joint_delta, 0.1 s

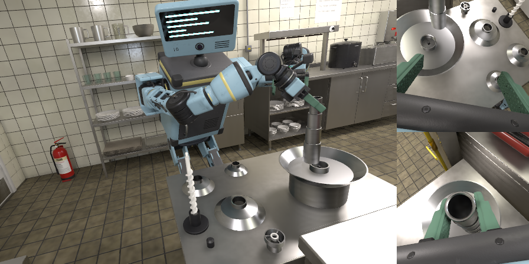R joints 115 -3 -60 64 -116 68 9, 654 147 362, 45 59 -67, 79 -61 0, 34. L joints 90 74 -31 132 -81 74 7, 437 244 365, 46 -53 -71, -77 -64 -2, 110. Torso joints 377. Base. Camera 1120 -456 568, -87 35 -35, 41 91 -10

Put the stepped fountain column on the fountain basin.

R515424487423489473498490 L500501500501500499500500 B500500500
